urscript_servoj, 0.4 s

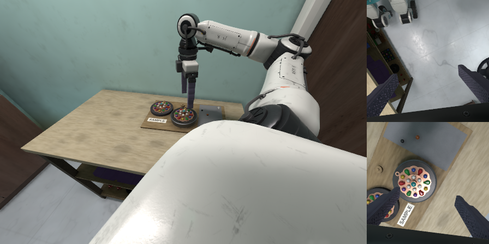R joints 34 99 -21 105 -79 101 152, 332 -506 186, 0 0 -100, -64 76 0, 118. L joints -23 146 49 67 136 -115 23, 416 308 455, 0 0 -100, 0 100 0, 128. Torso joints 330. Base. Head -61 43. Camera 110 -72 485, 36 -64 -68, -87 -49 0
servoj([0.6002, 1.7340, -0.3607, 1.8396, -1.3743, 1.7677, 2.6539]) # right
rq_move(20) # right
servoj([-0.4024, 2.5552, 0.8533, 1.1651, 2.3754, -2.0027, 0.4055]) # left
rq_move(0) # left
set_torso([0.330])
set_base([0.000, 0.000, 0.0000])
set_head([-1.0629, 0.7492])

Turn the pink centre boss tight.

servoj([0.6086, 1.7498, -0.3614, 1.8529, -1.3531, 1.7696, 2.6636]) # right
rq_move(0) # right
servoj([-0.4018, 2.5543, 0.8533, 1.1660, 2.3753, -2.0024, 0.4057]) # left
set_base([0.000, 0.000, -0.0002])
